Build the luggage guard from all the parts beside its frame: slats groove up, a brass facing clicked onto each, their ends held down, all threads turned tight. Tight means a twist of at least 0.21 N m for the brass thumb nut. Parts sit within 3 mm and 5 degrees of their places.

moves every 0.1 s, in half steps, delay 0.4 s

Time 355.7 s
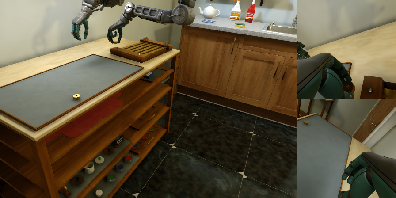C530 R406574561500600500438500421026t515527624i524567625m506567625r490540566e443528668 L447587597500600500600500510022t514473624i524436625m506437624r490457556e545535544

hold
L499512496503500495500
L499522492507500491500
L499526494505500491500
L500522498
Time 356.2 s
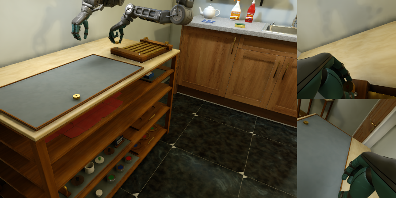C530 R406574561500600500438500421026t515527624i524567625m506567625r490540566e443528668 L448590604500600500600500506022t515473624i524436626m506437625r490457556e543536547

L500520500
L500514500
L500510500
L500508500
hold
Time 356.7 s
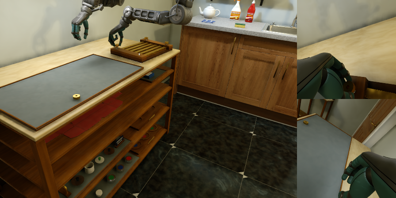C530 R406574561500600500438500421026t515527624i524567625m506567625r490540566e443528668 L448595603505600503600495506022t515473624i524436626m506437625r490457556e542536547

Lt502486497m500502500
Lt502484496i499508497
Lt503483495m500503499
Lt502486497i499507498
Lt501495500i499502500m500501500
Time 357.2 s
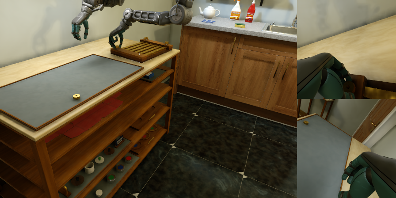C530 R406574561500600500438500421026t515527624i524567625m506567625r490540566e443528668 L448597603505600503600495506022t515475625i524437625m506438624r490457556e542536548

Lt500501500i500499500m500499500
Lt500503500i500497500m500496500
Lt500505499i500495500m500494500
Lt500509499i500488500m500488500r500502504
Lt500505500i500490500m500490501r500501505
Li500494500r500501505
L500498500i500499500r500501505
L500484500t501499500r500501505
L500466500r500501504
L500456500
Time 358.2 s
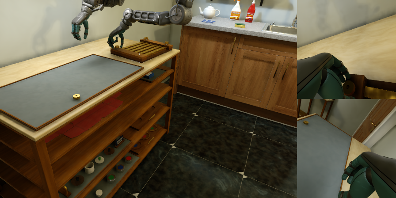C530 R406574561500600500438500421026t515527624i524567625m506567625r490540566e443528668 L448597603505600503600495506043t514483624i524425625m506426625r490458560e542536548

L500460498
L500474498
hold
hold
hold
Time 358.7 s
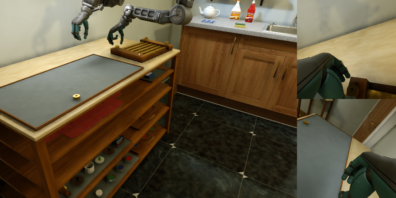C530 R406574561500600500438500421026t515527624i524567625m506567625r490540566e443528668 L448590603505600503600495506042t515482624i524425625m506425625r490460566e543536547

B504501500
B515502500
L500500498 B527504500
B531504500
B523503500
hold
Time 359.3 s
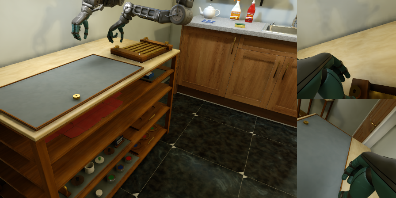C530 R406574561500600500438500421026t515527624i524567625m506567625r490540566e443528667 L448588603505600503600495506042t515482624i524425625m506425625r490460566e543536547

hold
hold
hold
hold
hold
